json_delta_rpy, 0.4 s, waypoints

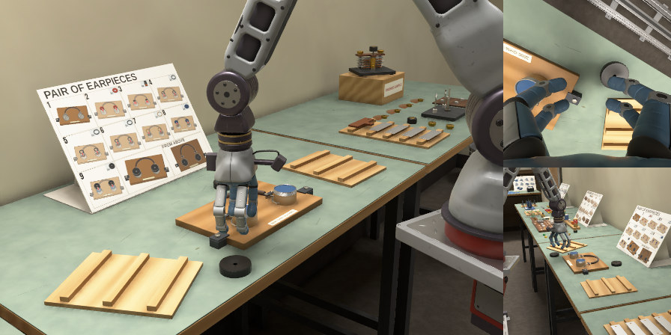R 575 -323 887, -1 -1 -100, 67 74 -1, 55, tips 19 -35 135, 18 36 136, -18 36 136, -18 -36 136. Camera 1047 502 1336, -49 -80 -34, -85 53 -2

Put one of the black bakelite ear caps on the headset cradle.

{"arm": {"position": {"x": 32.4, "y": 42.1, "z": -33.8}, "rotation": {"roll": 0.3, "pitch": -0.3, "yaw": 15.8}, "thumb": {"thumb_x": 0.0, "thumb_y": -0.9, "thumb_z": 1.0}, "index": {"index_x": 0.0, "index_y": -0.1, "index_z": -0.2}, "middle": {"middle_x": 0.0, "middle_y": -0.1, "middle_z": 0.1}, "ring": {"ring_x": 0.0, "ring_y": 0.2, "ring_z": -0.2}}}
